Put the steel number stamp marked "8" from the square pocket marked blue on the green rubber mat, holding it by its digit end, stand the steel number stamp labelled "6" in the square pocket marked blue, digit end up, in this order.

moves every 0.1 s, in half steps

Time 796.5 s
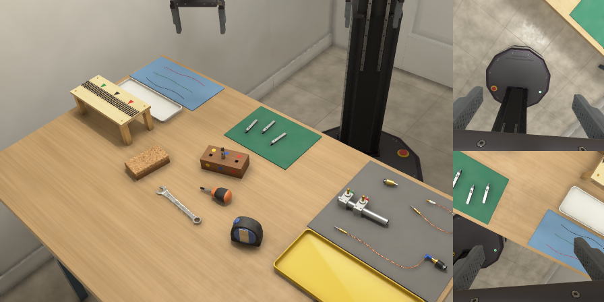C544 R469670540500600500401500516110e489580611 L581672536500600500401500516110e650567532

R503498503500500500460 L504498501
R505504493496500501460
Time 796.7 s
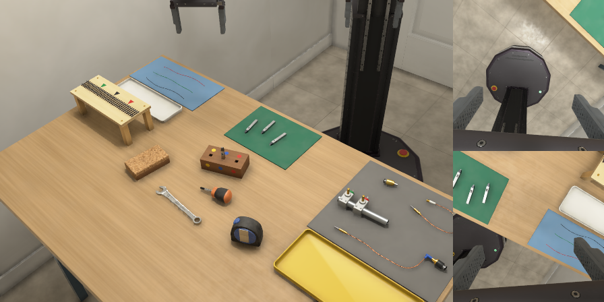C544 R469670540500600500401500516110e489580611 L581672536500600500401500516110e650567532

R507516481490502503460
R508528471483504507500 L501500503
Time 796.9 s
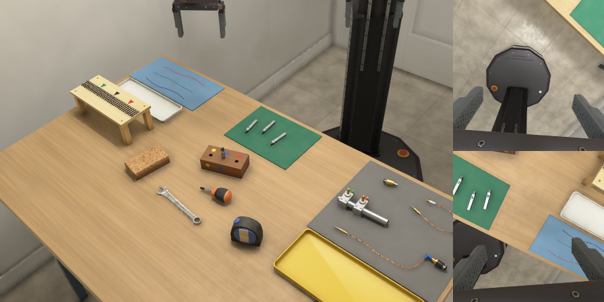C544 R470672537499600495401500517097e488582611 L582672536500600500401500516110e651567532

R510538459474506508460
R514544450469506510460
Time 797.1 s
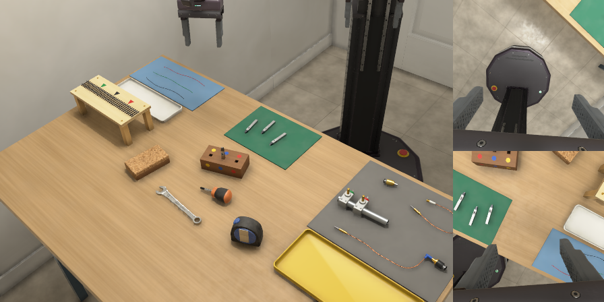C544 R471677532495599484402499520068e486586614 L581672536500600500401500516110e650567532

R515548446466508511460
R514548443464508511473
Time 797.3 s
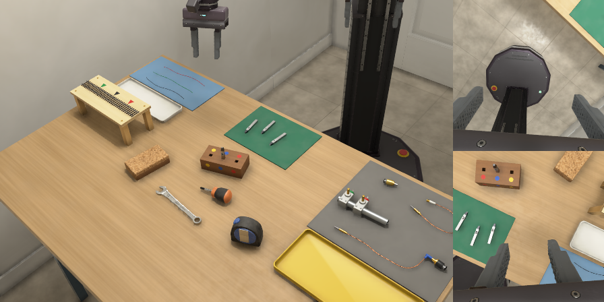C544 R472683526491596472403498523040e484591616 L581672536500600500401500516110e650567532

R514548443464506511500
R514548443466508511500
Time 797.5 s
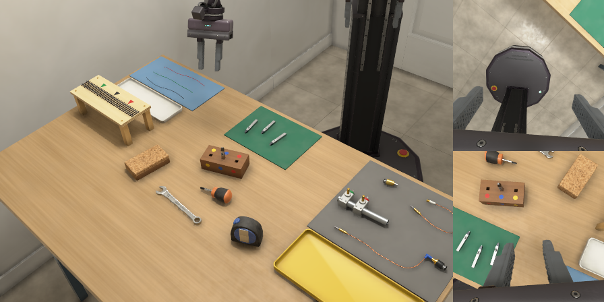C544 R474688519487591460403497526034e482595616 L581672536500600500401500516110e650567532

R514548443466508511500
R514550443464506511500
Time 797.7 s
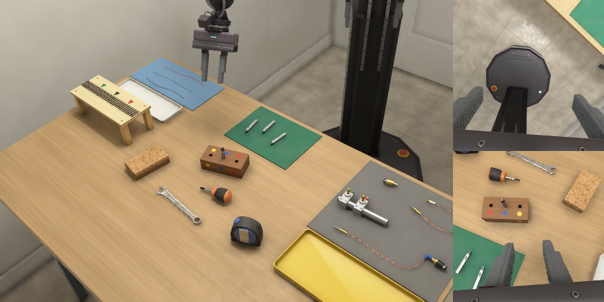C544 R475694512482584449404497529034e480600615 L581672536500600500401500516110e650567532

R514550443464506511500
R512548443464508512500
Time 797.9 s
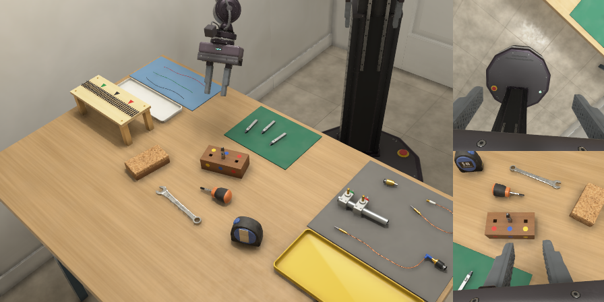C544 R477700506478576439405498532034e478606613 L581672536500600500401500516110e650567532

R512548443464508512500
R512548443466508511500
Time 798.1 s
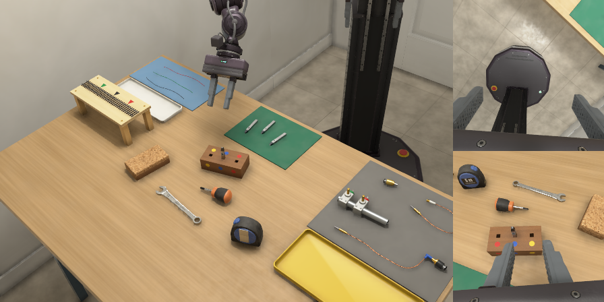C544 R478705499473566430406498535034e476614611 L581672536500600500401500516110e650567532

R511550445466508511500
R512546449471506511500
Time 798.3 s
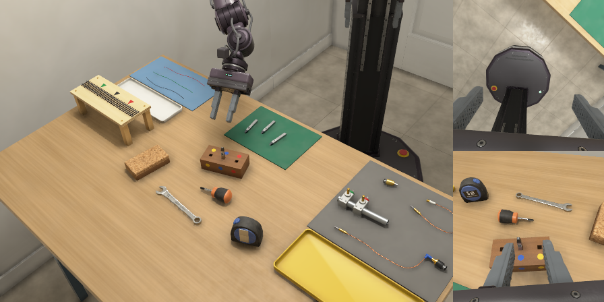C544 R479711493469557424407500538034e476626608 L581672536500600500401500516110e650567532

R510542455480504508500
R509534463490502505500
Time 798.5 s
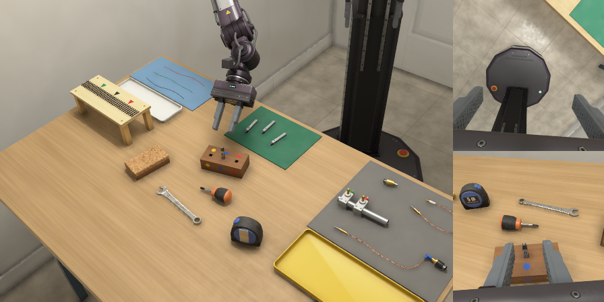C544 R480715488467551421408500539034e477637606 L581672536500600500401500516110e650567532

R508524473
R505514485497500501500
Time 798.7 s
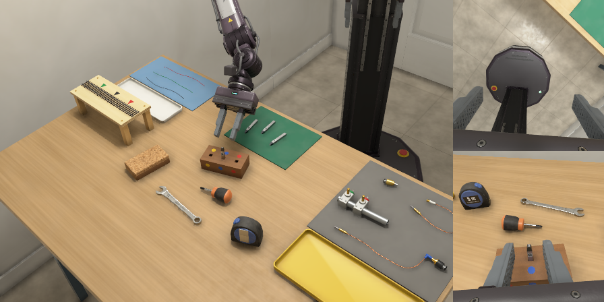C544 R481717485466551421408500539034e478643604 L581672536500600500401500516110e650567532

R502504494
hold
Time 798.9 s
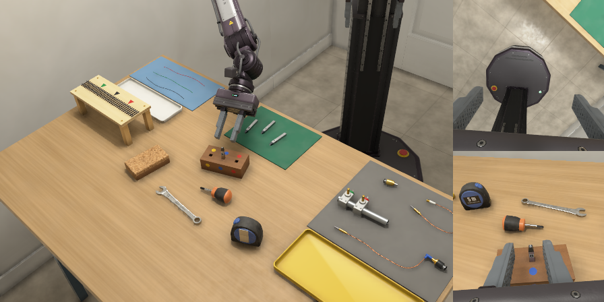C544 R481718484466550420408500539034e478645603 L581672536500600500401500516110e650567532

hold
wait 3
R503496503
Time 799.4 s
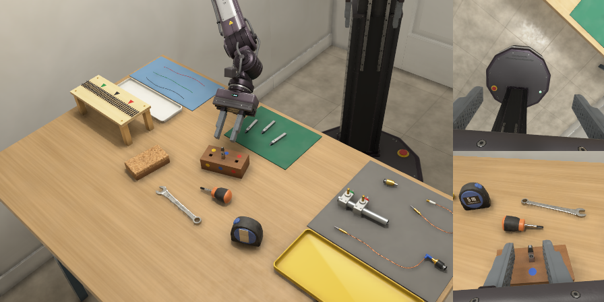C544 R481718484466550420408500539034e478645603 L581672536500600500401500516110e650567532

hold
hold
R502498501500500500494
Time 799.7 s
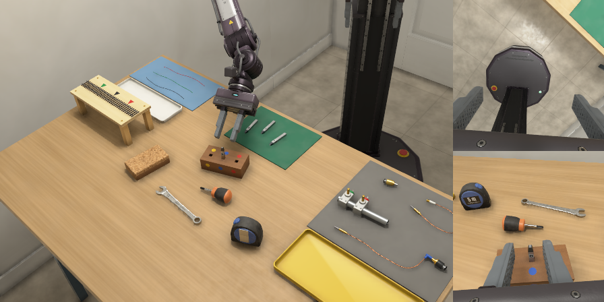C544 R481718485466550420408500539034e478644604 L581672536500600500401500516110e650567532

R501510498
R498522493
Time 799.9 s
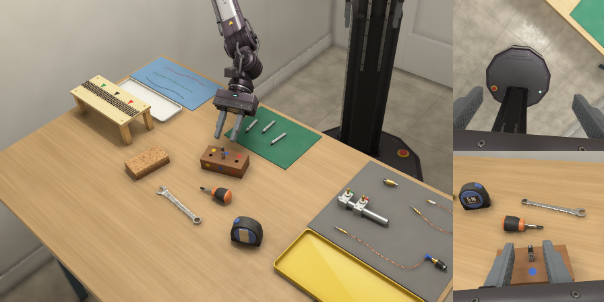C544 R481719484466550420408500539034e479645603 L581672536500600500401500516110e650567532

R496532492
R496534492
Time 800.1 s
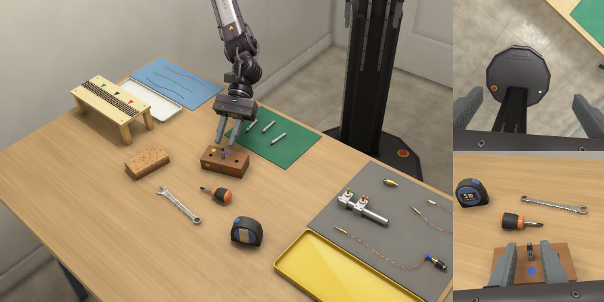C544 R480722483466550420408500539028e480649602 L581672536500600500401500516110e650567532

R499528496
R501520498
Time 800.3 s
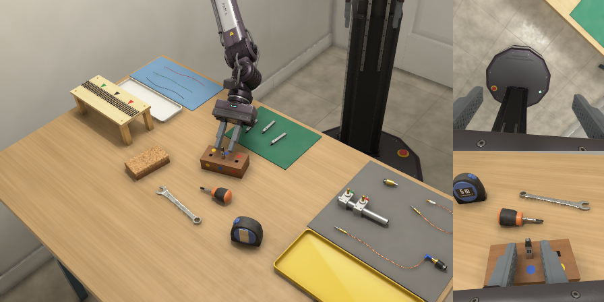C544 R479726482466550420408500539028e481651601 L581672536500600500401500516110e650567532

R502512501
R501506503
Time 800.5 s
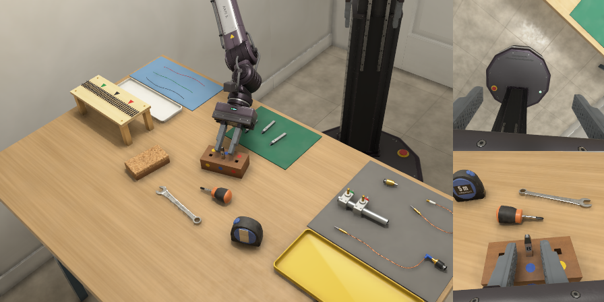C544 R479728482466550420408500539028e482653601 L581672536500600500401500516110e650567532

hold
hold
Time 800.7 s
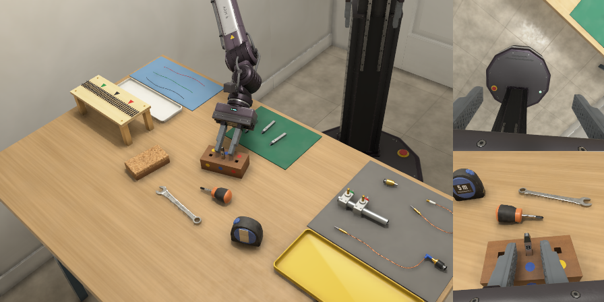C544 R479728482466550420408500539028e482653601 L581672536500600500401500516110e650567532

R502498501500500500472
hold
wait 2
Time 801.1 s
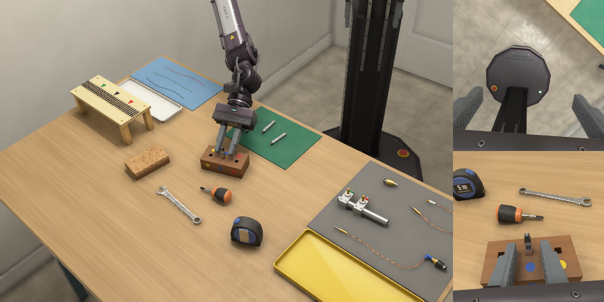C544 R479728482466550420408500539028e482653601 L581672536500600500401500516110e650567532

hold
hold
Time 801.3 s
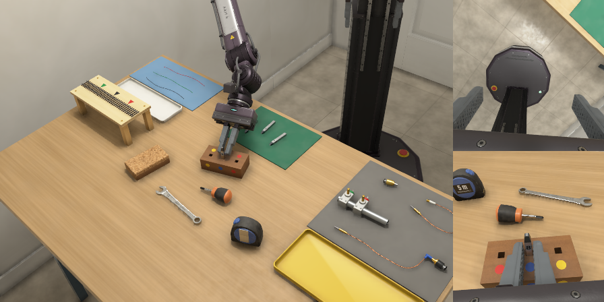C544 R479728482466550420408500539008e482653601 L581672536500600500401500516110e650567532

hold
hold
R503496503
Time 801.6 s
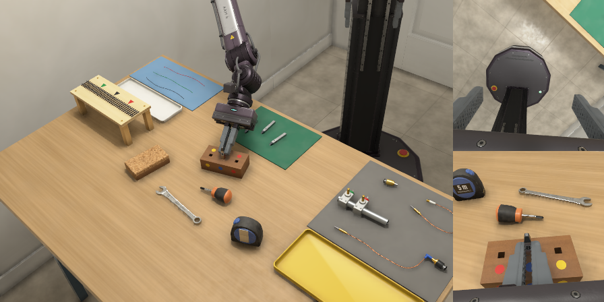C544 R479728482466550420408500539007e482653601 L581672536500600500401500516110e650567532

R503488503
R502478501
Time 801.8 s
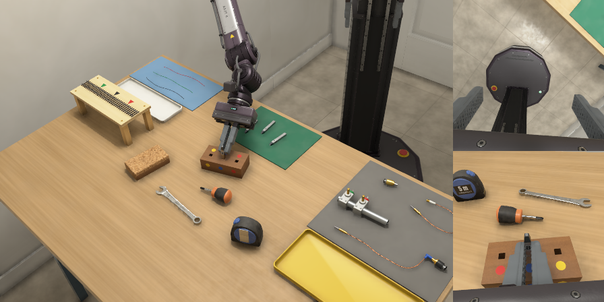C544 R479727482466550420408500539007e481652601 L581672536500600500401500516110e650567532

R502468501
R502462501
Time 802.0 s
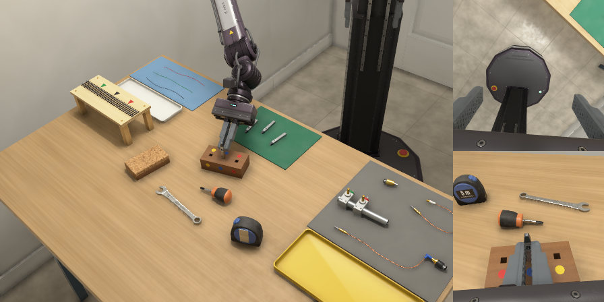C544 R479723482466550420408500539007e481651602 L581672536500600500401500516110e650567532

R502464501
R503472503
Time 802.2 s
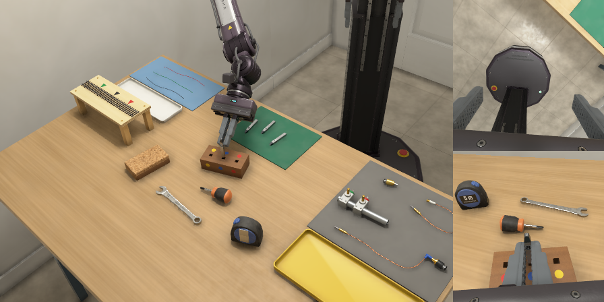C544 R479720482466550420408500539007e480648602 L581672536500600500401500516110e650567532

R501482503
hold
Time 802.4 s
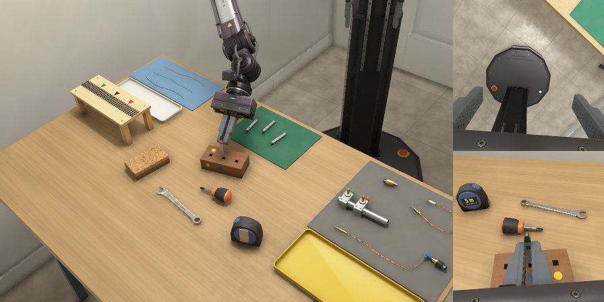C544 R479719482466550420408500539007e479647603 L581672536500600500401500516110e650567532

hold
R518498504510502495500
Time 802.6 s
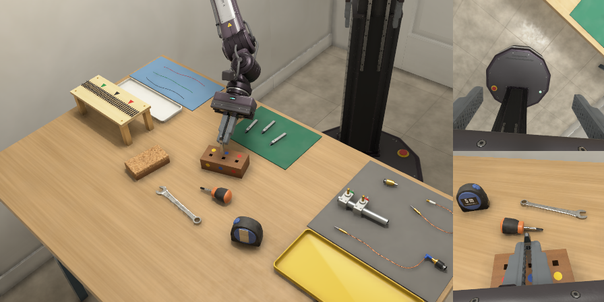C544 R480719482466551421408500539007e479647603 L581672536500600500401500516110e650567532

R535498510521502488500
R540498514527504484500
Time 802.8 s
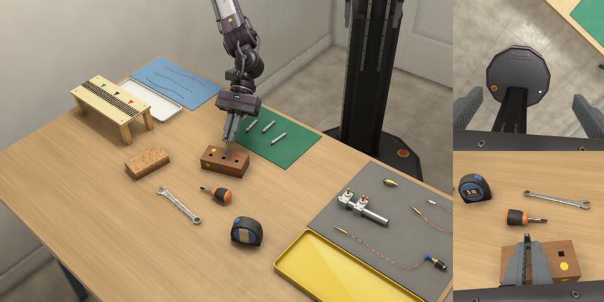C544 R484719484468560427409501540007e479646602 L581672536500600500401500516110e650567532

R541498515530504483500
R543500516532504482500
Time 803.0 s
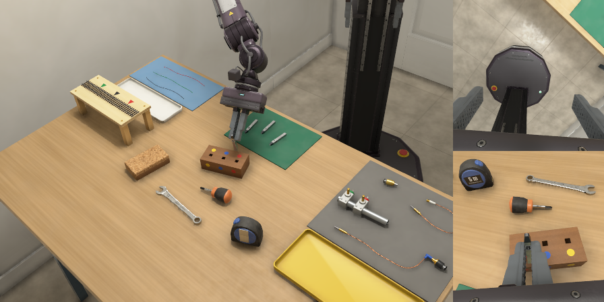C544 R488719485472570434409503542007e479646601 L581672536500600500401500516110e650567532

R541500515532504482500
R541502515532504482500
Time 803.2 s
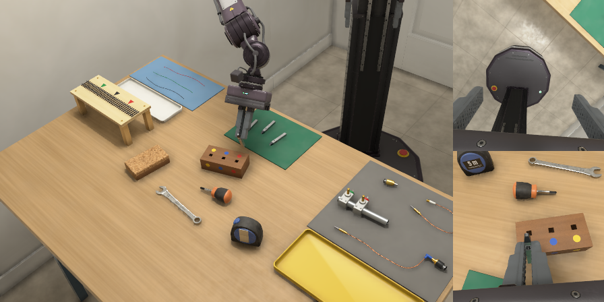C544 R493719487476579444410504544007e480648598 L581672536500600500401500516110e650567532

R541502515532504482500
R542504513533504480500
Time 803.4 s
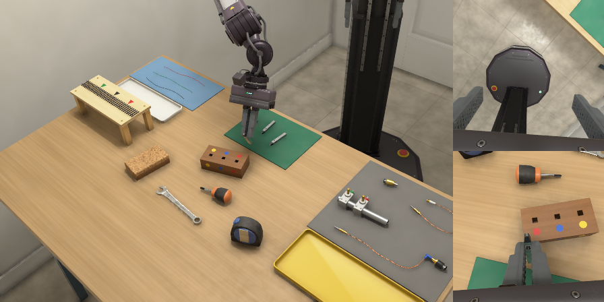C544 R497720488481587454411504545007e482652593 L581672536500600500401500516110e650567532

R542506513535504481500
R542506513534504482500e528520423
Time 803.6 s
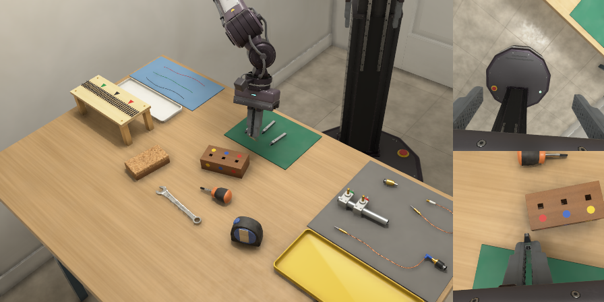C544 R501721490487593466412505547007e485656586 L581672536500600500401500516110e650567532

R542508513532504482500e521498425
R543508511532504482500e510472425
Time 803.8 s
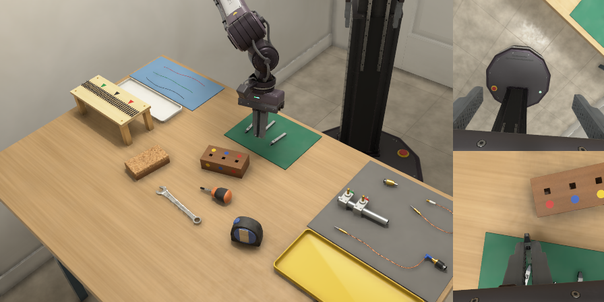C544 R505722491493597477413505549007e487656578 L581672536500600500401500516110e650567532

R542508513532504482500e504446425
R538510514532504482500e507436428
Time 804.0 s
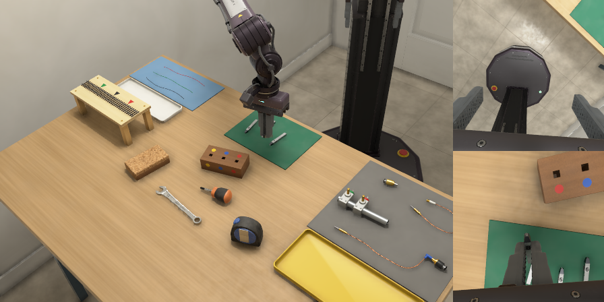C544 R510723492499599490414504551007e487650570 L581672536500600500401500516110e650567532

R536512513530504481500e515442429
R534514512530504481500e526454429
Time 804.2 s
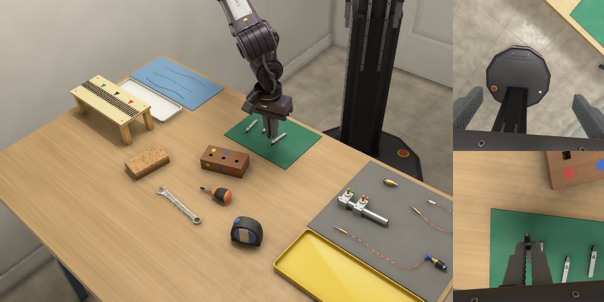C544 R513725493506600501415504553007e488644563 L581672536500600500401500516110e650567532

R534516512532504482500e537462428
R535516510532504482500e549468424
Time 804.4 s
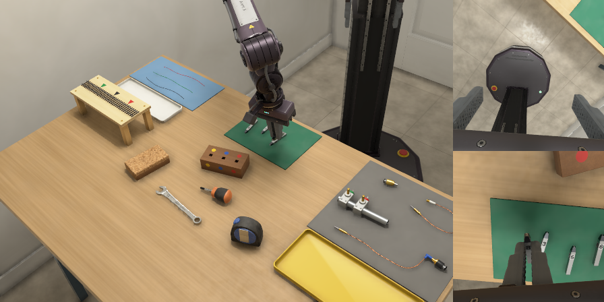C544 R517727494513598514416504555007e492639555 L581672536500600500401500517110e650567532

R535516510532504482500e561474424
R536516513532504482500e576482419
